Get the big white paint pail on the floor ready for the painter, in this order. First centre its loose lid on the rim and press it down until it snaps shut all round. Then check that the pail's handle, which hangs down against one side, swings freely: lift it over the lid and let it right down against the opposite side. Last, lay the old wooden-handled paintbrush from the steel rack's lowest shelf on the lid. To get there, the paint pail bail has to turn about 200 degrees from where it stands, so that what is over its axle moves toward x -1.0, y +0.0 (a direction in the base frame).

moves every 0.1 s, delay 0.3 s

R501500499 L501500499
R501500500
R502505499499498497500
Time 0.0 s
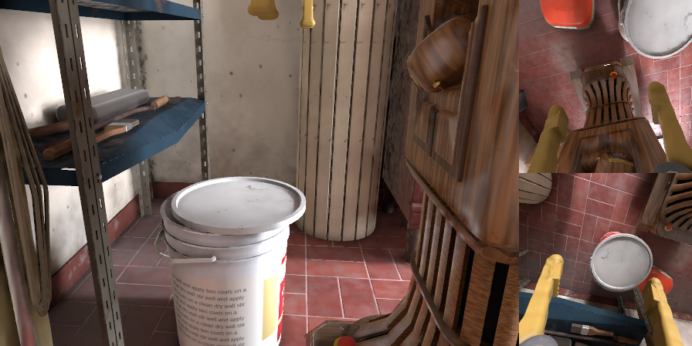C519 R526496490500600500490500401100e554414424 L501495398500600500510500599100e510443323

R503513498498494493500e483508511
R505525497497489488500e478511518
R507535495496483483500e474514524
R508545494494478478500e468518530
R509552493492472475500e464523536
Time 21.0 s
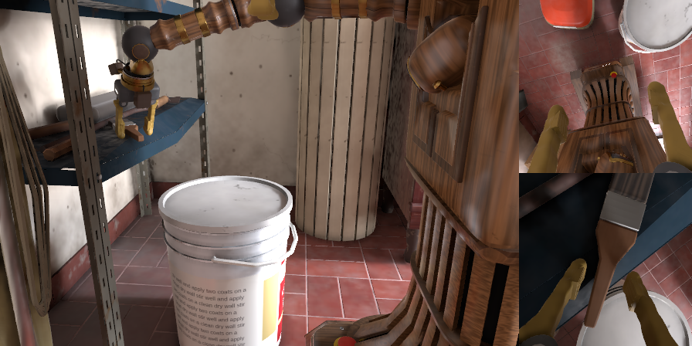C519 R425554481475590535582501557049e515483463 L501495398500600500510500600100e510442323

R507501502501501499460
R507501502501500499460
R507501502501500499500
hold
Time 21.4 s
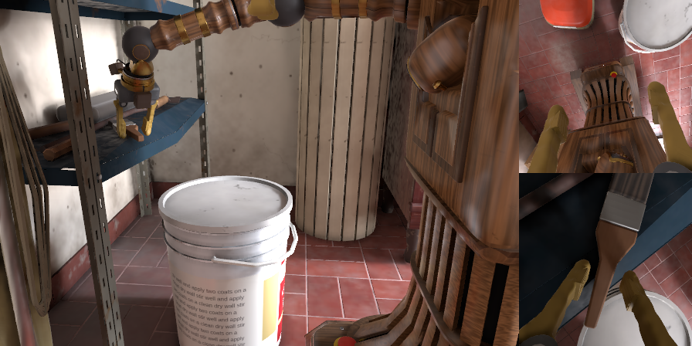C519 R425554481474590535582501557035e515483463 L501495398501600500510500600100e510443323

hold
R507495501
R508489501
R511481500
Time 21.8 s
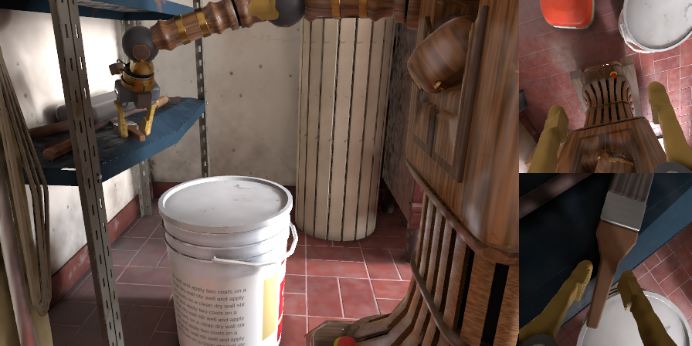C519 R425554481474590535582501557034e515483463 L501495398501600500510500599100e510443323

R512476498
R512481498
hold
R506495499
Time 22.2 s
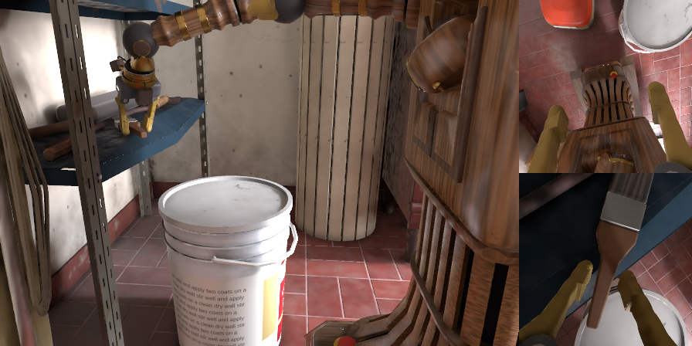C519 R427551482475590536582500557034e515481464 L501495398501600500510500599100e510443323

hold
hold
hold
hold
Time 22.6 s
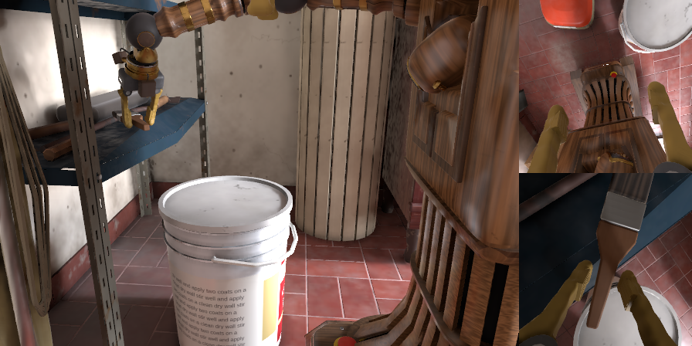C519 R428548481475590536582500557034e517477467 L501495398501600500510500600100e510443323

hold
R503498499
hold
hold
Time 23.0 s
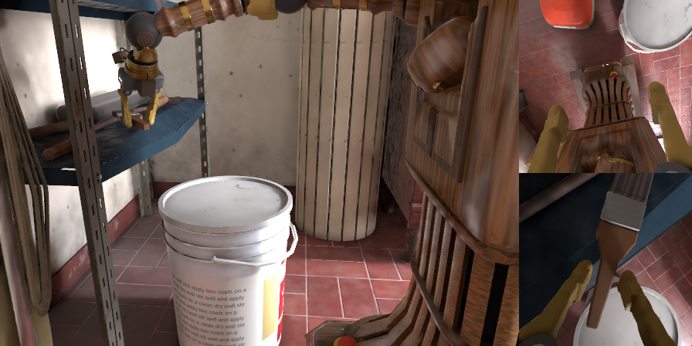C519 R428548481475590536582500557034e517476467 L501495398501600500510500600100e510443323

hold
R516498495501500501500e502505506
R529498491e509494517
R546497486e519483529
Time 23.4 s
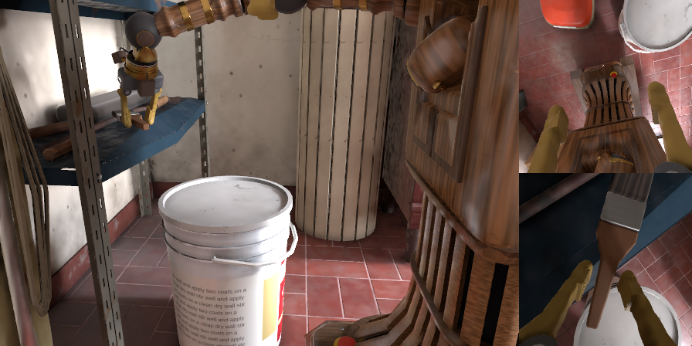C519 R428548481475590536582500557034e517477467 L501495398501600500510500599100e510442323

R556497483e522480529
R563498480
R566501479
R564507478e518490518
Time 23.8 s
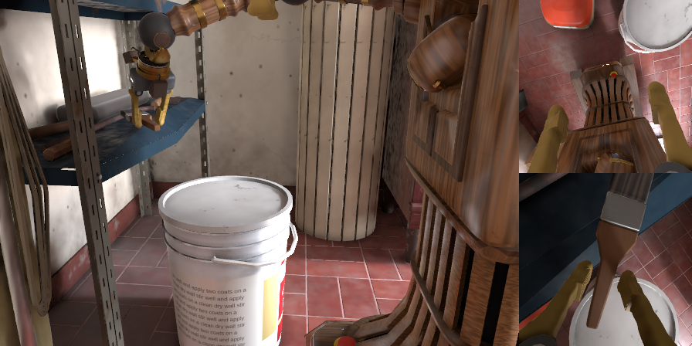C519 R437548478474589537582501557034e521472474 L501495398501600500510500599100e510442323

R562515477e512500514
R556527476e504509508
R550537475
R544545475
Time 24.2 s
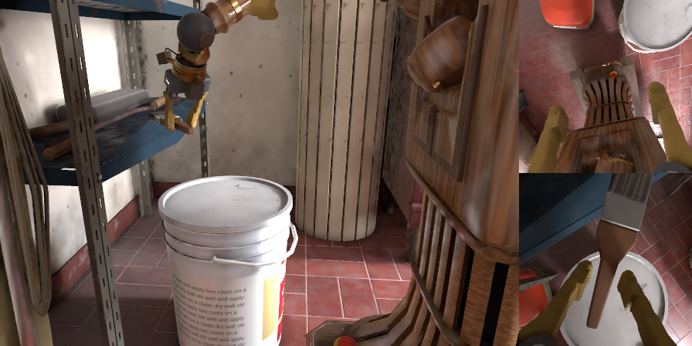C519 R457549471474589536582501557034e531464484 L501495398501600500510500600100e510442323

R539549475
R537551476e481530488
R534551477e481533487
R528544483e485533490
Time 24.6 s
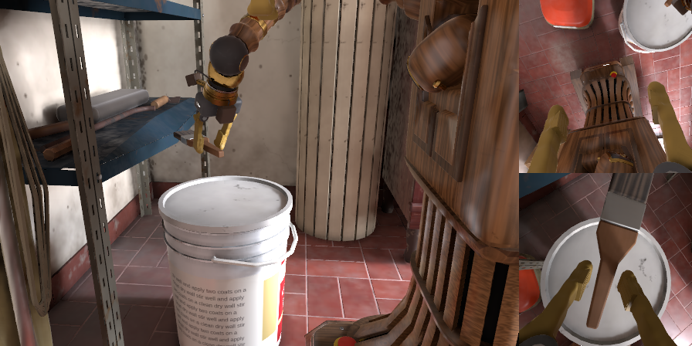C519 R472561463474589537583500556034e533466487 L501495398501600500510500600100e510442323

R519536489e487528490
R512528494
R508525498
R506522499
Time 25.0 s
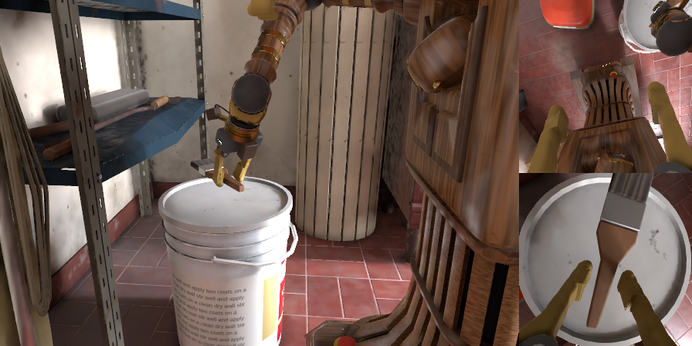C519 R482577457475590537582500557034e528474484 L501495398501600500510500600100e510442323

R505518500
hold
hold
R502501500
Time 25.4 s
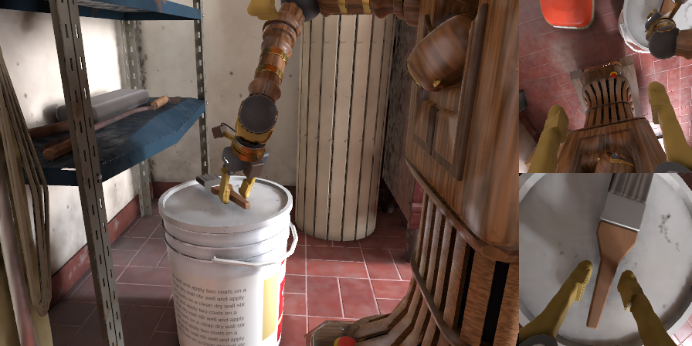C519 R485585456475590537583500556034e526480482 L501495398501600500510500600100e510442323

hold
hold
R502501500500500500521
hold
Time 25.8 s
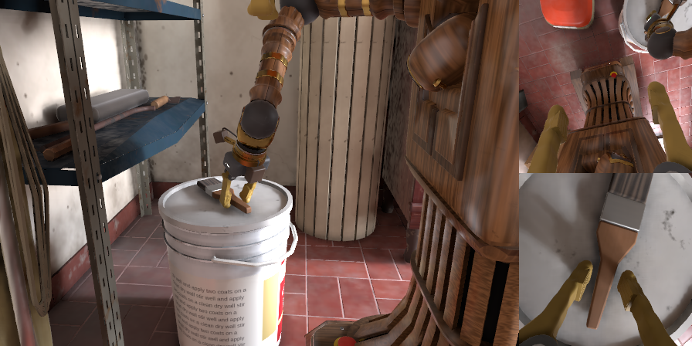C519 R485587456475590536582500557034e525482481 L501495398501600500510500600100e510442323

hold
hold
R503491501500500500511
R502473501e504486504
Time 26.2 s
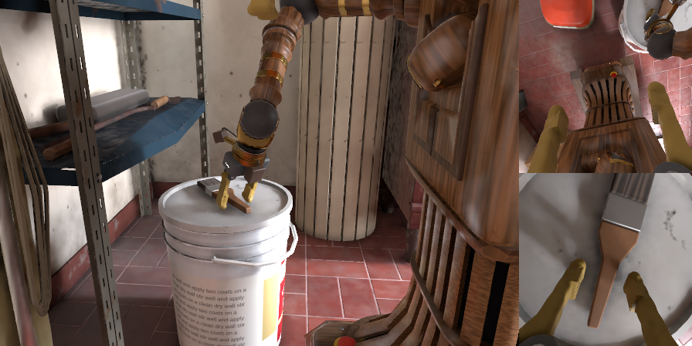C519 R485587455474590536582501557055e525482481 L501495398501600500510500600100e510442323

R502454498500500500507e508475507
R504443494e510469507
R508441491500500500507
R509441489
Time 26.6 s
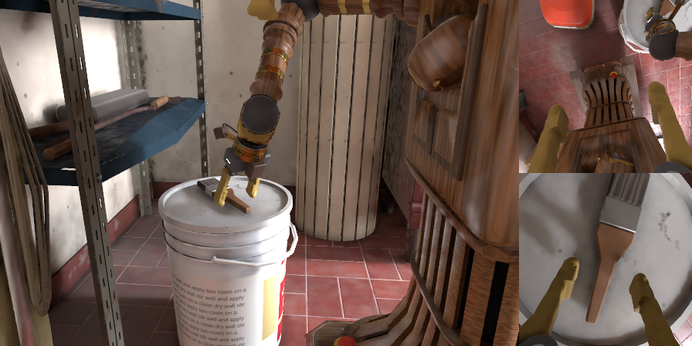C519 R485583456475590536582501557069e526480482 L501495398501600500510500600100e510442323

R509451490
R506469493
hold
hold
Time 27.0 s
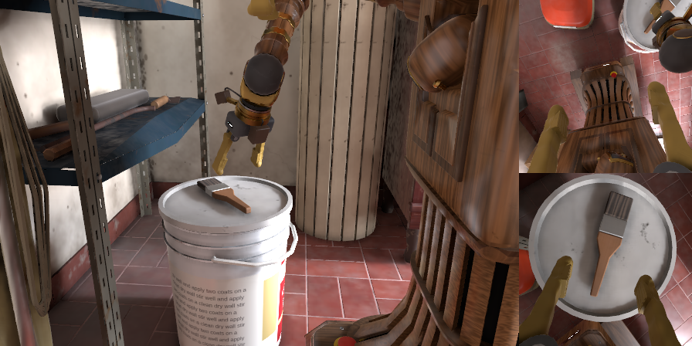C519 R487564453474590536582501557080e531469485 L501495398501600500510500599100e510442323

hold
hold
hold
hold
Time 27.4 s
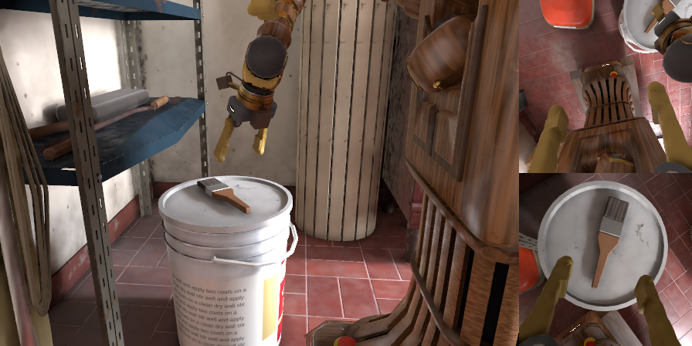C519 R488559452474590536582501557080e532463485 L501495398501600500510500599100e510442323

hold
hold
hold
hold
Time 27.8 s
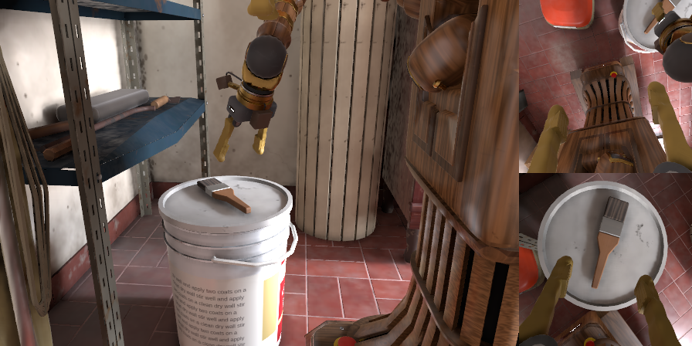C519 R488559452474590536582501557080e532463485 L501495398501600500510500599100e510442323

hold
hold
hold
hold
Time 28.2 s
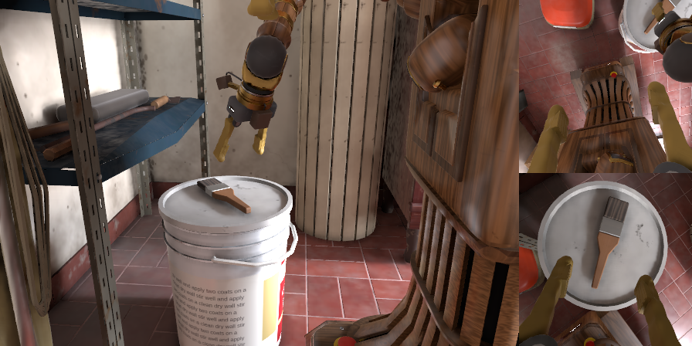C519 R488559452474590536582501557080e532463485 L501495398501600500510500600100e510442323

hold
hold
hold
hold
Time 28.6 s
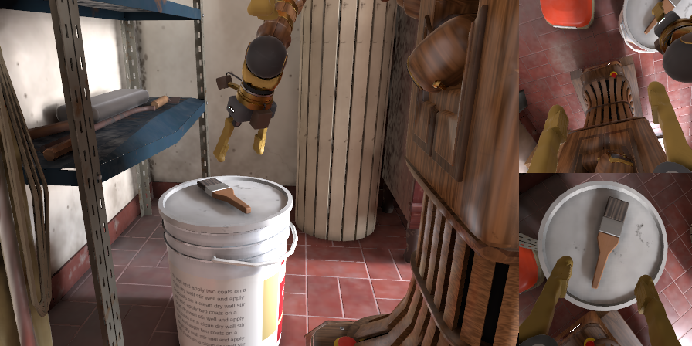C519 R488559452474590536582501557080e532463485 L501495398501600500510500600100e510442323

done
